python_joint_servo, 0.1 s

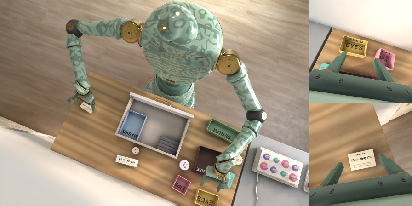R joints 54 80 -65 112 80 -71 -111, 462 -433 835, 34 -6 -94, -19 -98 0, 98. L joints 53 52 -37 93 66 -79 -128, 642 383 923, 65 2 -76, 4 -100 0, 75. Torso joints 285. Base. Camera 609 74 2094, -23 -9 -97, -35 94 -1
right.servo_j([0.944, 1.399, -1.135, 1.960, 1.388, -1.240, -1.929])
right.gripper.move(0.098)
left.servo_j([0.923, 0.904, -0.652, 1.623, 1.159, -1.373, -2.234])
left.gripper.move(0.075)
torso.move(0.285)
base.move(0.000, 0.000, 0.000)

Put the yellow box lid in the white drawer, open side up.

right.servo_j([0.945, 1.399, -1.135, 1.959, 1.390, -1.240, -1.930])
left.servo_j([0.964, 0.802, -0.672, 1.383, 1.094, -1.222, -2.418])
